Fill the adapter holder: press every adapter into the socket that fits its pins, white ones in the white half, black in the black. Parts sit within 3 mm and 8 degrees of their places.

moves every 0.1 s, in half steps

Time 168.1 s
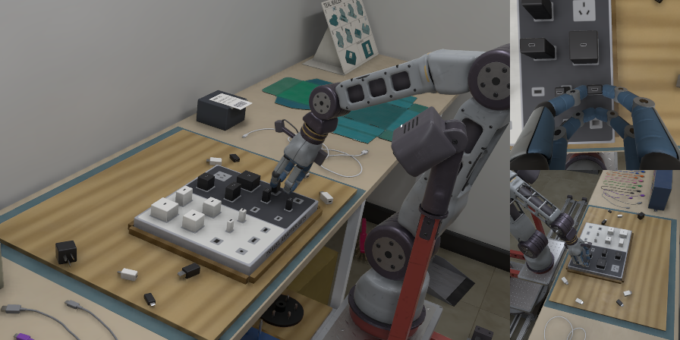C526 R541673592472594517549499587017t518484646i518517646m482505642r482495642e625573527

R502508500t500526487i500464480m500477486r500522486
R500510500t500527486i500462478m500476485r500524485
R500510500
R502508500
hold
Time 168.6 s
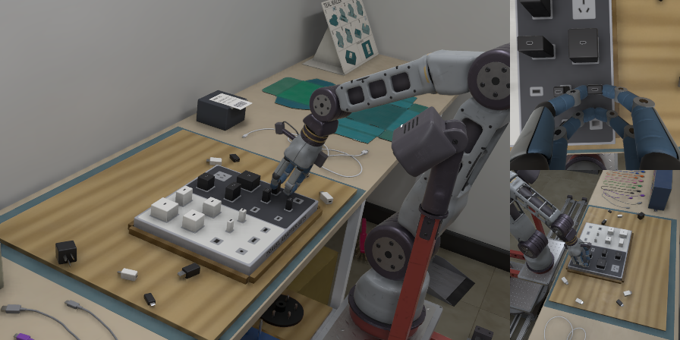C526 R542674592472594517549499587016t518484646i518516646m482505642r482495642e625573527

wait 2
R500504500t500514495i500479492m500487494r500513494
R500502500t500501500i500499500m500499500r500501500
Rt500499500i500501500m500501500r500499500
R500500500
R500488500497500497500t500500499m500500499r500500499
R498472500496500491500t501500500i500501500m500506504r500494504
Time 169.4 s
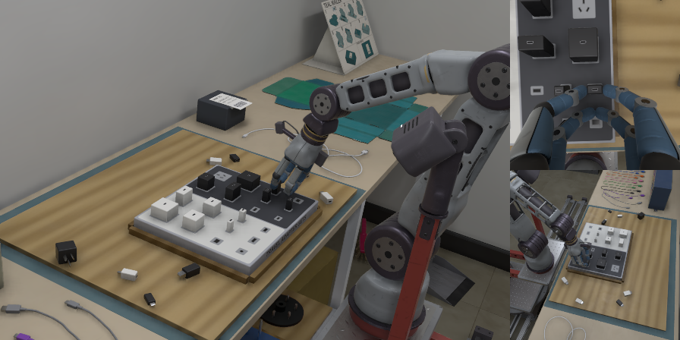C526 R542673592473595516549499587021t518482646i518519646m482507643r482493643e625573527

R495464503486500475500t500505499i500494498m500502502r500498502
R493468504476500461500t500515495i500480492m500487495r500513495
R495482503479500466500t500524489i500467483m500472483r500529483
R496492501489500480500t500498501i500504502m500504502r500496502
Rt500495504i500509506m500504504r500496504
